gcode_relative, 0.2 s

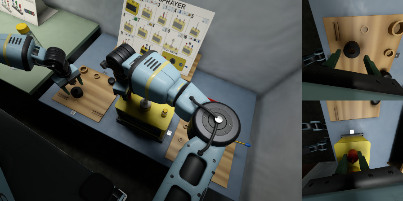R 473 15 204, 0 0 -100, 98 22 0, 31. L 428 324 64, -1 0 -100, 98 -19 -1, 71. Base. Camera 222 -203 769, 43 19 -88, 49 -87 6

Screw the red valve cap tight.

T1 G91 G1 X0.1 Y0.4 Z-0.1 A-0.1 B-0.2 C-23.8 S0.3
